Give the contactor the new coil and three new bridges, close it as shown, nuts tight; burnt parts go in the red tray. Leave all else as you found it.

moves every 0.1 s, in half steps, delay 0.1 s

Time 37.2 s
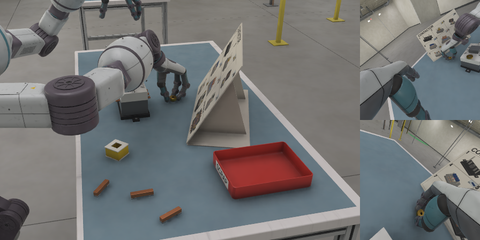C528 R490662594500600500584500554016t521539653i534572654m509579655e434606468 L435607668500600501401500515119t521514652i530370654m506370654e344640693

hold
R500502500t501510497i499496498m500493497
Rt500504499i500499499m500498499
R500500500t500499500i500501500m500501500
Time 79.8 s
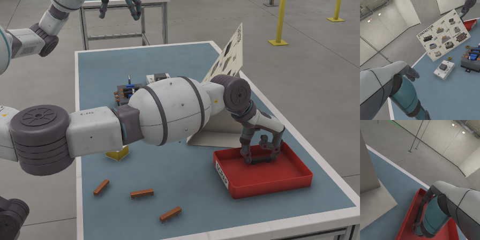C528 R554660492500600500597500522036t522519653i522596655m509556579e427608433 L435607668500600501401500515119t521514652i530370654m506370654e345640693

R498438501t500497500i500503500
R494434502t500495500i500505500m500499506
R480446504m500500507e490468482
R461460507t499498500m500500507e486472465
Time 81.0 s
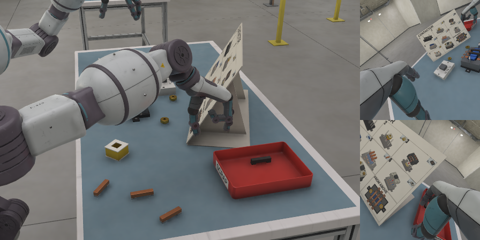C528 R516640500501600500598499522042t521515653i521601655m509554593e414596409 L435607668500600500401500515119t521514652i530370654m506370654e344640693

R381488524e469490460
R387480527e473476471
R389484538e483480483
R395484552e495482497
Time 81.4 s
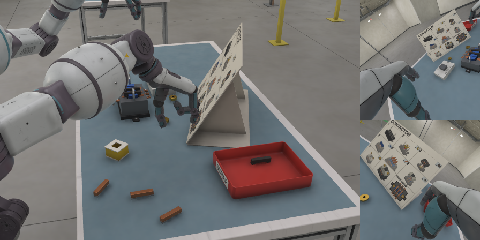C528 R493637505501600500598499522042t521515653i521601655m509554593e407593400 L435606668500600500401500515119t521514652i530370654m506370654e345640693

R410484573e512476521
R428482589
R444484604500500503500
R455484611e548476580
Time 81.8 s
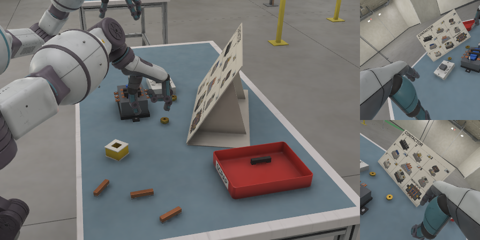C528 R476633519501600500598499522042t521515653i521601655m509554593e409588403 L435606668500600501401500515119t521514652i530370654m506370654e345640693

R460486614e548472585
R462488613e545470591
R460494611
R460498611
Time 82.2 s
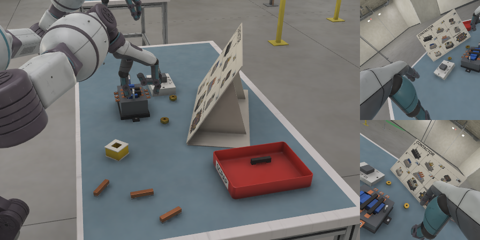C528 R468631542500600500598500522042t521515653i521601655m509554593e418583420 L435607668500600501401500515119t521514652i530370654m506370654e345640693

R463500612e537486600
R463500609e531482602
R464498603e525486599
R468502589e519492585
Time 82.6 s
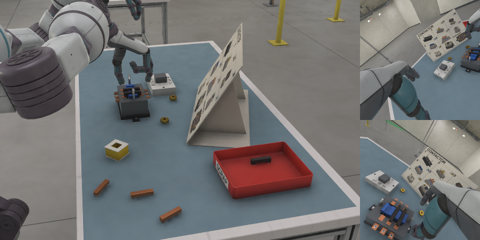C528 R460630565500600500598500522042t521515653i521601655m509554593e425580440 L435607668500600501401500515119t521514652i530370654m506370654e344640693

R477508566e513496565
R485514544
R492524522
R496530508
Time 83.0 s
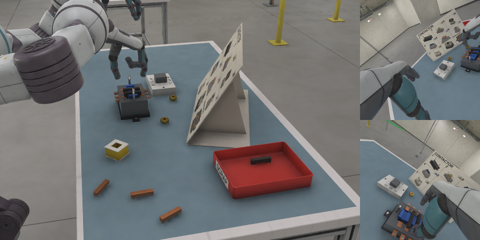C528 R455632577500600500598500522042t521515653i521601655m509554593e428579454 L435607668500600501401500515119t521514652i530370654m506370654e345640693

R500524500
hold
hold
hold
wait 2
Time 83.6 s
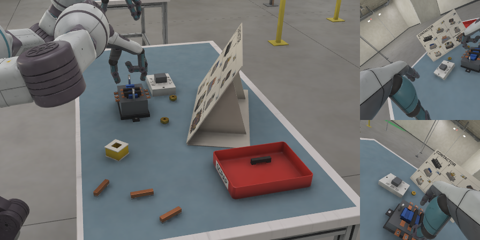C528 R455636578500600500598500522042t521515653i521601655m509554593e429581455 L435607668500600501401500515119t521514652i530370654m506370654e345640693

R500518500
R501536502500502500500
R501548502e505518503
R501542502
R498526501
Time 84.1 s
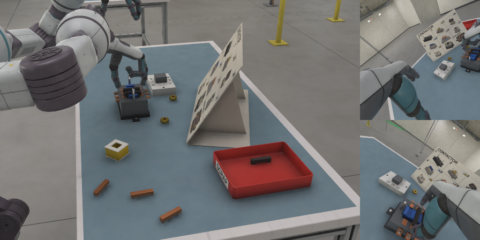C528 R455642578500600500598500521042t521515653i521601655m509554593e430584456 L435607668500600501401500515119t521514652i530370654m506370654e345640693

hold
hold
hold
Rt500504500i500497500
Rt500505500i500495500
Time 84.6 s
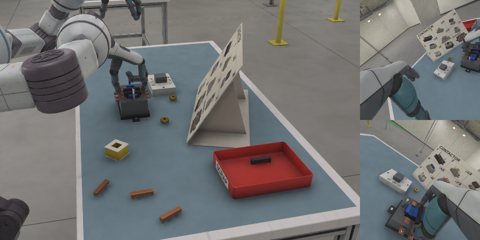C528 R455645578500600500598500521042t521515653i521601655m509554593e430585456 L435607668500600501401500515119t521514652i530370654m506370654e345640693

hold
Rt500504500i500495500
Rt500504500i500495500
Ri500499500
Ri501495499m500500499
Rt501509499i501489499m500500496
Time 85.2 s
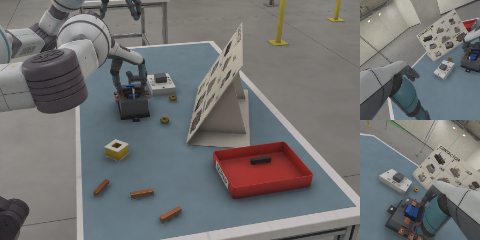C528 R455645578500600500598500521034t521520653i521596655m509554593e430585456 L435607668500600501401500515119t521514652i530370654m506370654e345640693

Rt501513498i502485498
Rm500500496
R500494500t501515498i502484498m500500496
R500486500m500500496
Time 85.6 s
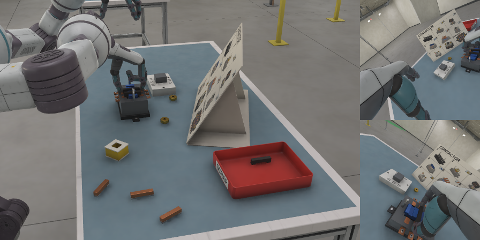C528 R455645578500600500598500521033t521521653i522594655m509554589e430585456 L435607668500600501401500515119t521514652i530370654m506370654e345640693

R500468500m500500496
R500450500m500500496
R502432499e492464499
R500424500m500500496e490458501
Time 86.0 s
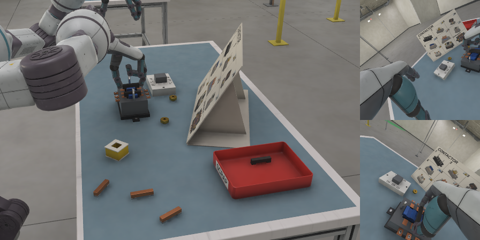C528 R455639578500600500598500521033t521521653i522594655m509554584e430583456 L435607668500600501401500515119t521514652i530370654m506370654e345640693

R500430500e490462498
R500448500e493472501
Rm500501498
R500504500
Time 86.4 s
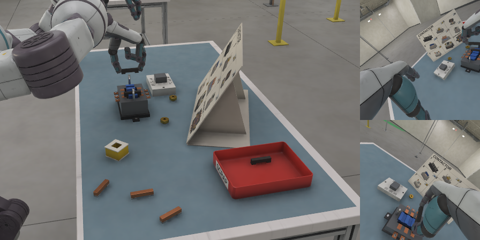C528 R455626578500600500598500521033t521521653i522594655m509554580e428576456 L435607668500600501401500515119t521514652i530370654m506370654e345640693

R500520500
hold
hold
hold
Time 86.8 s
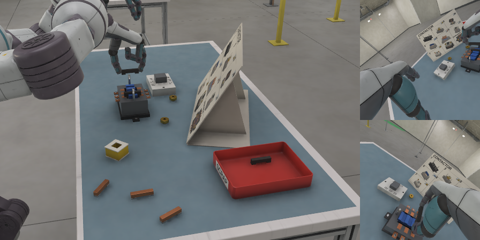C528 R455628578500600500598500521033t521521653i522594655m509556578e428577456 L435607668500600501401500515119t521514652i530370654m506370654e345640693

hold
R500498500
R500490500
R502478499
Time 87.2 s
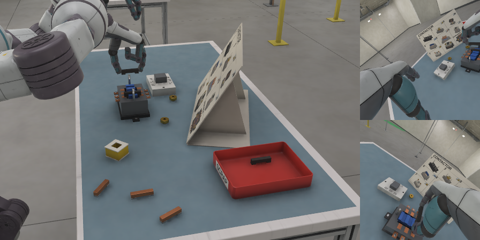C528 R455627578500600500598500521033t521521653i522594655m509556578e428577456 L435607668500600501401500515119t521514652i530370654m506370654e345640693

R504466492
R506462482
R512474464e490488466
R516494445e489500447
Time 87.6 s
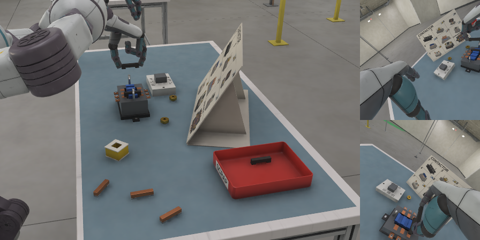C528 R456621576500600500598500521033t521521653i522594655m509556578e427574454 L435607668500600500401500515119t521514652i530370654m506370654e345640693

R527510420e485512423
R534514404e482524410
R536516394e475524398
R535518390e471528399
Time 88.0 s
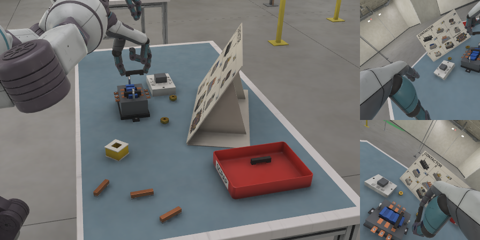C528 R462623559500600500598500521033t521521653i522594655m509556578e425576440 L435607668500600500401500515119t521514652i530370654m506370654e345640693

R535518390e466526403
R537516391e462526404
R537518391e458524410
R537518391498500501500e458528415
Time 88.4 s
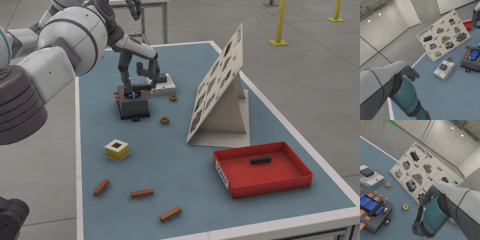C528 R469626537500600500598500521033t521521653i522594655m509556578e418582420 L435607668500600500401500515119t521514652i530370654m506370654e345640693

R539518391e456528419
R545518395e454528424
R556520401e460528437
R570518413e472526458
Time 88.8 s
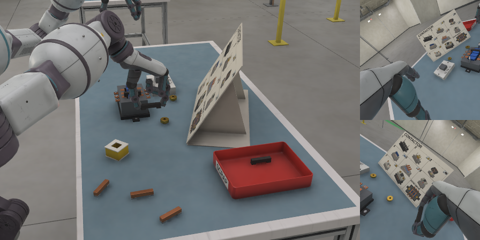C528 R477631515500600500598500522033t521521653i522594655m509556578e409587404 L435607668500600500401500515119t521514652i530370654m506370654e345640693

R587518430e488522479
R598518446e503518500
R606520461e516518516
R611516470e523514528
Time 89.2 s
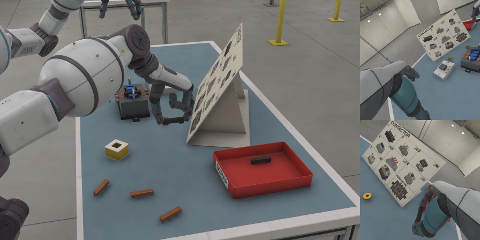C528 R495634501499600500598501521033t521521653i522594655m509556578e406592399 L435606668500600501401500515119t521514652i530370654m506370654e344640693

R613522473e530518535
R614514475500498497500e532516541
R612520474e536522546
R616514476e538516554
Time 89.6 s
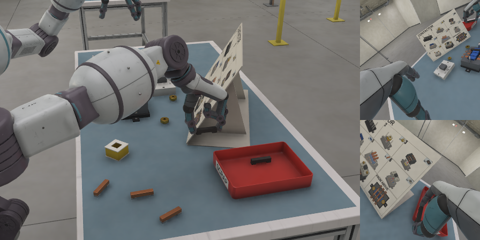C528 R518638495498600500597502522033t521521653i522594655m509556578e412596406 L435607668500600501401500515119t521514652i530370654m506370654e344640693

R614518475e537516560
R613516476e539512569
R607516478e538512573
R597516482e533514574
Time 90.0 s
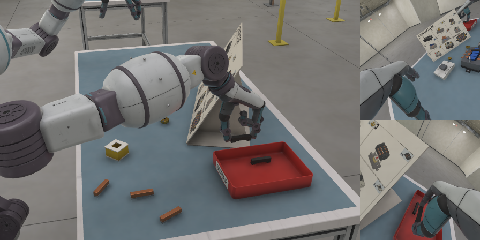C528 R541642490498600500597502523033t521521653i522594655m509556578e420598418 L435606668500600501401500515119t521514652i530370654m506370654e345640693

R577514485e527512563
R552516490
R527522495
R511526501
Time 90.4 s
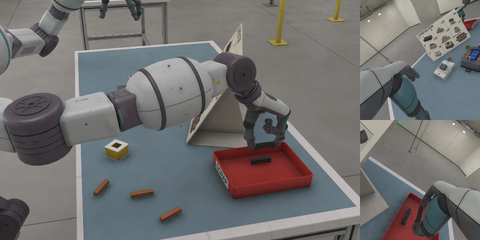C528 R554645486498600500597501523033t521521653i522594655m509556578e426601432 L435607668500600501401500515119t521514652i530370654m506370654e345640693

R503520503
hold
hold
hold
hold
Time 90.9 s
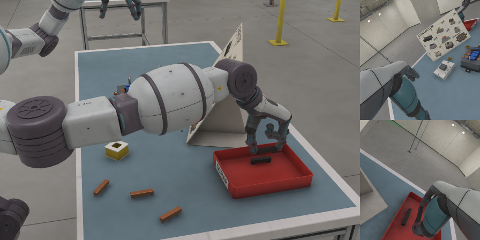C528 R555649487500600500597500522033t521521653i522594655m509556578e426603433 L435607668500600501401500515119t521514652i530370654m506370654e345640693

R501518502
R504538502500502500500
R505554503
R505552503
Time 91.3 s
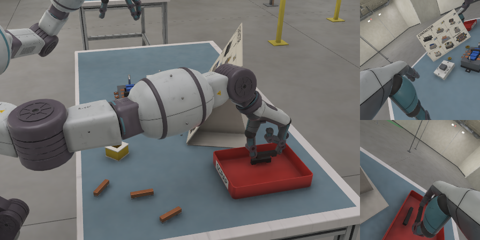C528 R556653487500600500598500522033t521521653i522594655m509556578e427605433 L435607668500600501401500515119t521514652i530370654m506370654e345640693

R503542503e497516500
R500526503
R498510501
hold
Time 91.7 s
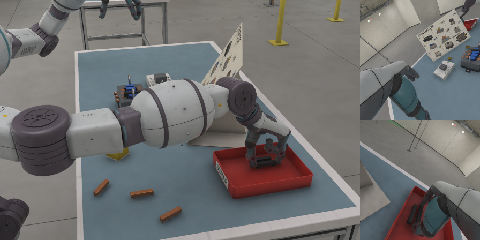C528 R556661488500600500598500522033t521521653i522594655m509556578e427609434 L435607668500600501401500515119t521514652i530370654m506370654e345640693

hold
Rt501511498i501489498
R502498499t500504500i500496500
Rt500499500i500501500
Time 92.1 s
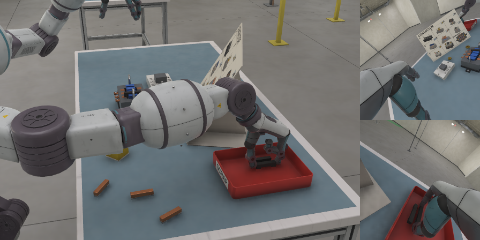C528 R556661488500600500598500522033t521521653i521594655m509556578e427609434 L435607668500600501401500515119t521514652i530370654m506370654e345640693

R500492500
R498476501t500499500i500501500
R498456501
R497440500t500497500i500503500m500500501
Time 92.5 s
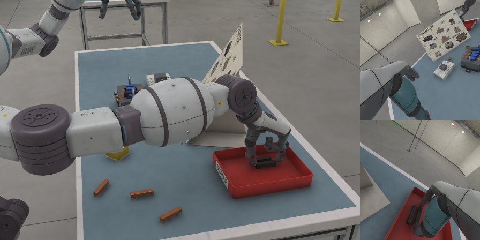C528 R556658488500600500598500522036t521519653i521596655m509556578e427608434 L435607668500600501401500515119t521514652i530370654m506370654e345640693

R496434501t500495500i500506500m500499507
R481446503t500496500m500498509e490468482
R461462507m500498509e481472459
R435476510m500500507
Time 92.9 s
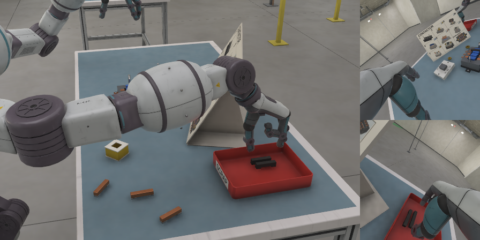C528 R554646488500600500598500521042t521515653i521601655m509554586e426603433 L435607668500600500401500515119t521514652i530370654m506370654e345640693

R415484514m500501505
R399484517
R389486520i500499500m500500502e454482421
R383486522501500502500
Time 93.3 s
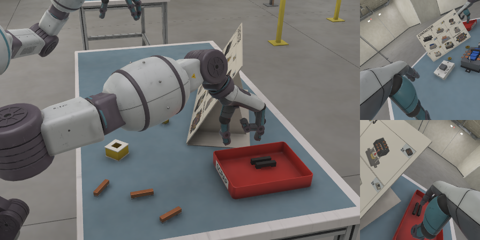C528 R536643491501600500598499521043t521515653i521602655m509554592e420600418 L435607668500600500401500515119t521514652i530370654m506370654e345640693

R383484522
R383486522e461490444
R383484522e462482451
R383486522e465480459
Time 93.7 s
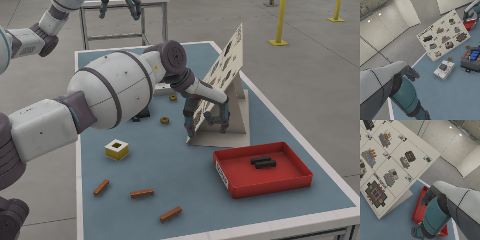C528 R513640495502600500598498521042t521515653i521601655m509554593e411597404 L435607668500600500401500515119t521514652i530370654m506370654e344640693

R384484527e468486462
R389488536e479490475
R396484550e491482492
R411482572e511474519
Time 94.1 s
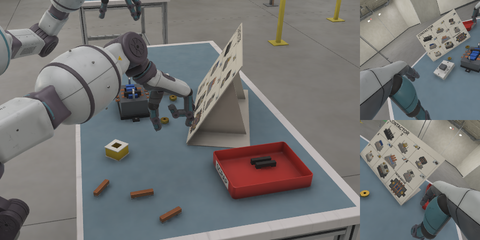C528 R490637501502600500598498521042t521515653i521601655m509554593e404594396 L435607668500600500401500515119t521514652i530370654m506370654e345640693

R424482590e526472538
R440486603
R453486609
R460486611e551474580
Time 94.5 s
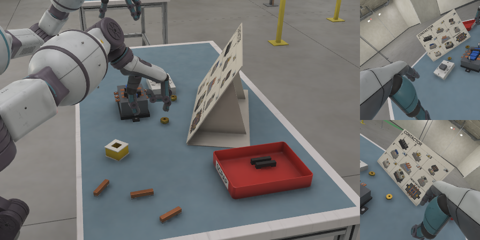C528 R476633519501600500598499521042t521515653i521601655m509554593e408589402 L435607668500600501401500515119t521514652i530370654m506370654e345640693

R460486611e548474585
R459488610e545476588
R458494611e542478590
R460498611e540480597
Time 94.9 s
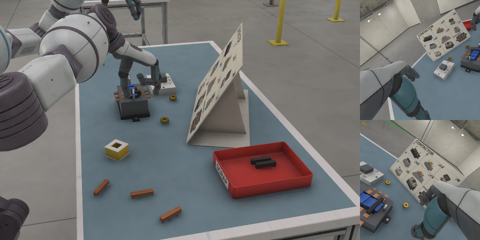C528 R467631541500600500598500521042t521515653i521601655m509554593e418584419 L435606668500600501401500515119t521514652i530370654m506370654e345640693

R462500610e536484595
R465498602e530488592
R467502588e524492584
R474506566e517498564
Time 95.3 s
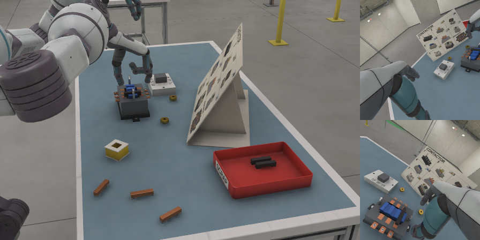C528 R460631563500600500598500521042t521515653i521601655m509554593e425581439 L435607668500600501401500515119t521514652i530370654m506370654e345640693

R483514545e511500541
R492524522
R498532507
R500524500
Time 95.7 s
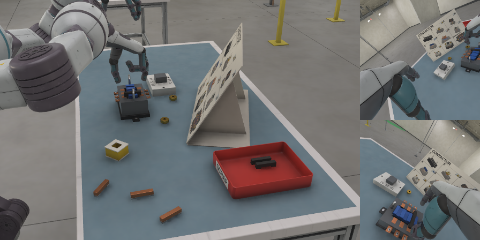C528 R457634571500600500598500521042t521515653i521601655m509554593e428581449 L435607668500600501401500515119t521514652i530370654m506370654e345640693

hold
hold
hold
hold
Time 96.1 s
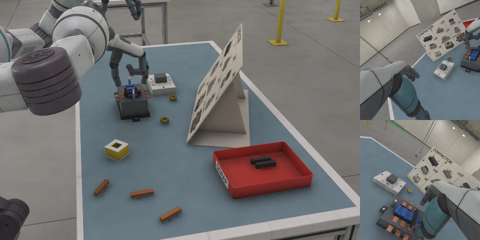C528 R457636571500600500598500521042t521515653i521601655m509554593e428583449 L435607668500600501401500515119t521514652i530370654m506370654e345640693

hold
R502518499
R502536499
R500548500
R501542502e504520502
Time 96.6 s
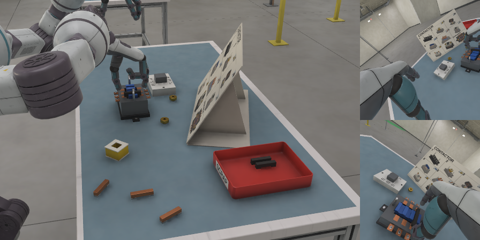C528 R457641571500600500598500521042t521515653i521601655m509554593e429585449 L435607668500600501401500515119t521514652i530370654m506370654e345640693

R500526500e501506502
Re500502500
hold
hold
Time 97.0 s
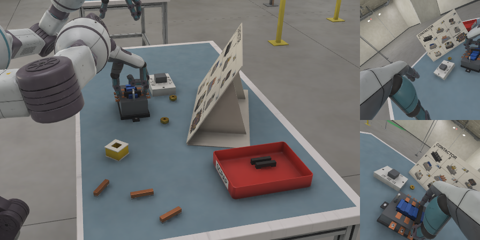C528 R457645571500600500598500521042t521515653i521601655m509554593e429587449 L435607668500600500401500515119t521514652i530370654m506370654e345640693

hold
hold
Rt500502500i500499500
R500500500t500505500i500495500
hold
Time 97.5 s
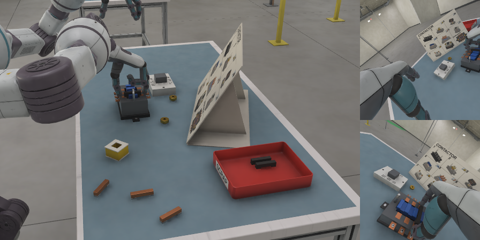C528 R457645571500600500598500521042t521515653i521601655m509554593e429587449 L435607668500600501401500515119t521514652i530370654m506370654e344640693

Rt500504500i500495500
Rt500504500i500494500
Rt500504500i500498500
Rt500502499i500496499
Rt500507499i501491499m500500498
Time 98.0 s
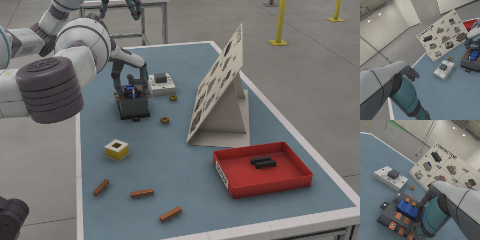C528 R457645571500600500598500521034t521520654i521595655m509554593e429587449 L435607668500600501401500515119t521514652i530370654m506370654e344640693

Rt501512498i502486497m500499496
Rt501514498i502485497
R500498500t501515498i502485498m500500496
R500488500m500500496
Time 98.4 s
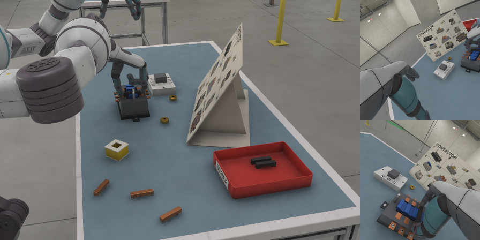C528 R457645571500600500598500521032t521520653i522593654m509553589e429588449 L435607668500600501401500515119t521514652i530370654m506370654e344640693

R500474500m500500496
R500454497m500500496
R502440493e492466494 Le498500501
R508440478m500500496e488466479
